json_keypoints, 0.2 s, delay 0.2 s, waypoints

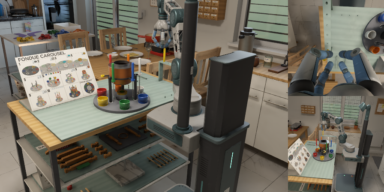R 522 -264 283, -1 1 -100, 68 73 0, 32, tips 0 -26 157, 25 0 158, 0 25 158, -25 0 158. Base. Camera -762 990 673, 70 -60 -39, -65 -76 1
{"arm": {"points": [523.4, -264.7, 402.6, 504.7, -282.7, 282.6, 540.1, -244.7, 282.6], "thumb": [0.0, -25.8, 157.3], "index": [25.4, 0.0, 157.6], "middle": [0.0, 25.2, 157.7], "ring": [-25.1, 0.0, 157.6]}, "base": [0.0, 0.0, 0.000]}

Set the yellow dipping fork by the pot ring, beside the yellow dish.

{"arm": {"points": [542.4, -306.6, 398.4, 524.5, -325.2, 278.4, 560.4, -287.6, 278.5], "index": [25.5, 0.0, 157.6], "middle": [0.0, 25.1, 157.5], "ring": [-25.6, 0.0, 157.4]}, "base": [0.2, 0.0, -0.001]}
